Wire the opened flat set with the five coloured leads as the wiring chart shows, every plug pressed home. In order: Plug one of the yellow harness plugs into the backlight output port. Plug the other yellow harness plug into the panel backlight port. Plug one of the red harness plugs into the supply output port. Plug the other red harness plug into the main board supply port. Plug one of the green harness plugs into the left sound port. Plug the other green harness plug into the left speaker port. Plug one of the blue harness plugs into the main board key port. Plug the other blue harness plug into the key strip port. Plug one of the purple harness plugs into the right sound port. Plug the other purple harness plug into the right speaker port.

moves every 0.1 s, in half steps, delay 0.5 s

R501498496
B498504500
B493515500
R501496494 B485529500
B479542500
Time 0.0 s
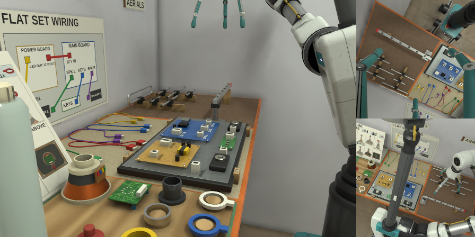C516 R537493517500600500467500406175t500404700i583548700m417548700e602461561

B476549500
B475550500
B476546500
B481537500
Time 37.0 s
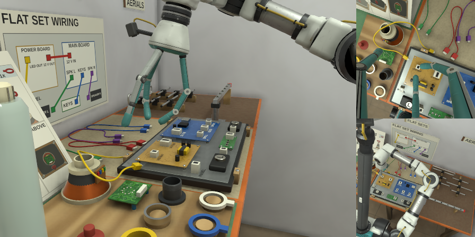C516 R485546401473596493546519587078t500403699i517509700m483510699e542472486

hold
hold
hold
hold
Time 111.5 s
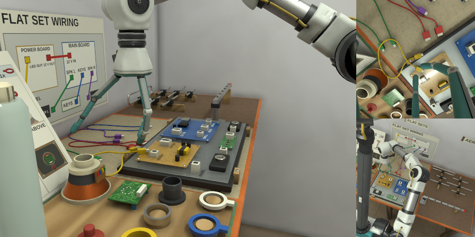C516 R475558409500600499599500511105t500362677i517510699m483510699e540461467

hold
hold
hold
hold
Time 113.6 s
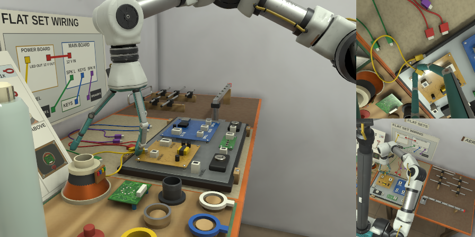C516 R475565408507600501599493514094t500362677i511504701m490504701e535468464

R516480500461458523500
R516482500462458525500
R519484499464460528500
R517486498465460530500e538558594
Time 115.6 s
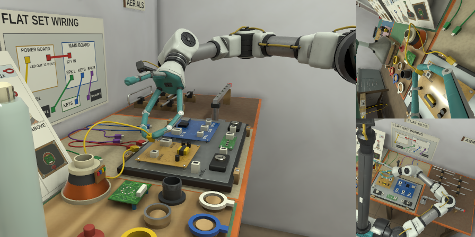C516 R485553403475558423525581553094t500362677i510505701m490504701e564510523

hold
hold
R501498496
hold
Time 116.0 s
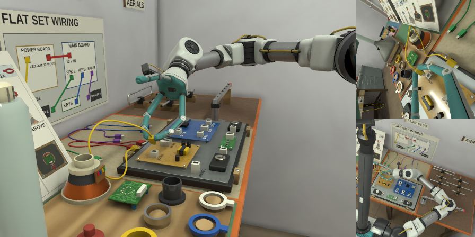C516 R486554402473553420517585551094t500362677i510505701m490504701e567515525

R501498494500498500500
hold
hold
hold
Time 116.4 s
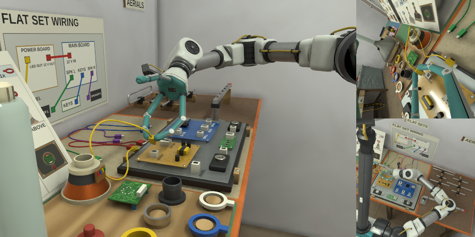C516 R486554402473553420517585551094t500362677i510505701m490504701e567515525

hold
R501510504492500506500
R501520511487498511500
R503524511487498511500
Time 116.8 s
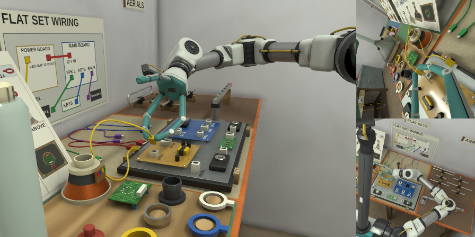C516 R486554402474553420516585551094t500362677i510505701m490504701e567515524

R503516505
R503508497
R502506492498500501500
R502506492
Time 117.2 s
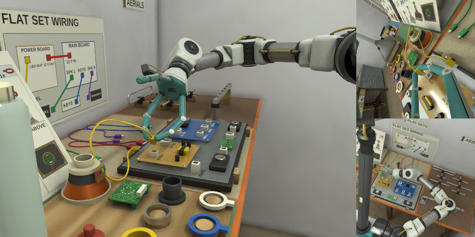C516 R486554402474553419516585550094t500362677i510505701m490504701e567516524

R501506494
R501506496
R502506499e504500501
Re504498501
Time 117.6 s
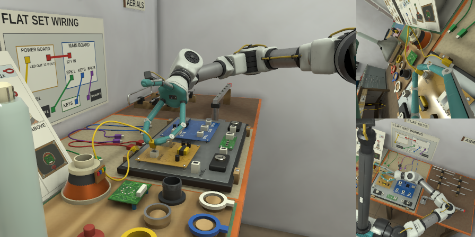C516 R486557403472547416511588545094t500362677i510505701m490504701e570523526

hold
hold
hold
R501500502504502499500
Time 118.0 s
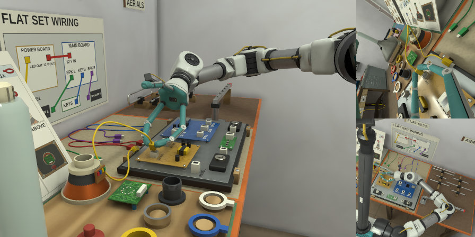C516 R486558403472546416511589544094t500362677i510505701m490504701e570525526

R503498505507502498500
R506498510509500498500
R506498510509500496500
R505500512511500497500
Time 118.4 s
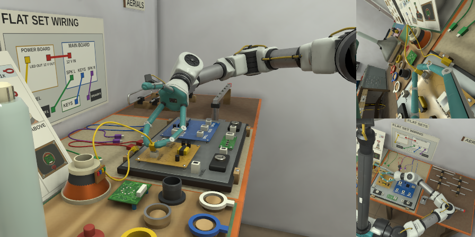C516 R486559403472546416511589544094t500362677i511504701m490503701e571524526

R506500510
R504502507509500498500
hold
hold
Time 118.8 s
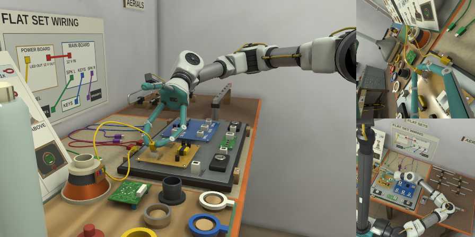C516 R486558403472548417512588546094t500362677i511504701m490502701e571522526

hold
hold
hold
hold
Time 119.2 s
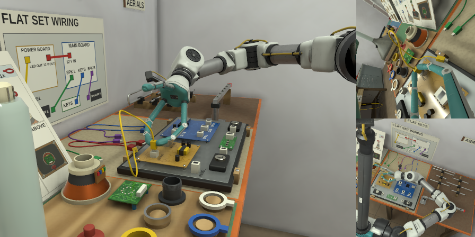C516 R487559405472552419513586550093t500362677i511504701m491502701e571519526

hold
R501500496
R501500494
hold
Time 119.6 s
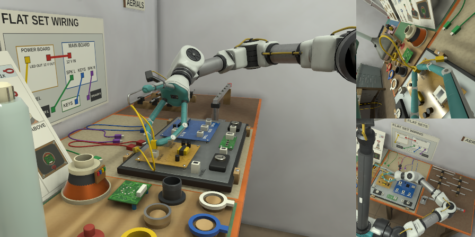C516 R487559406473553420513585551092t500362677i510504701m492502700e571518526

hold
hold
hold
Rt500512508i496501497m499505499
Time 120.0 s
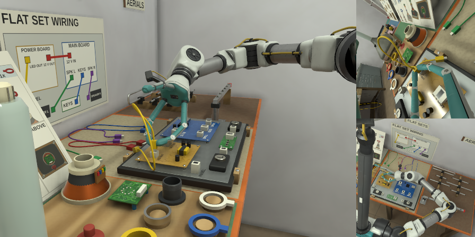C516 R487559406473553420513585551091t500362677i509504701m493502700e570518526

Rt500516511i495503497m499507499
Rt500516510i493504496m501509498
Rt500517509i491504497m506508498
Rt500516508i490503498m512504498
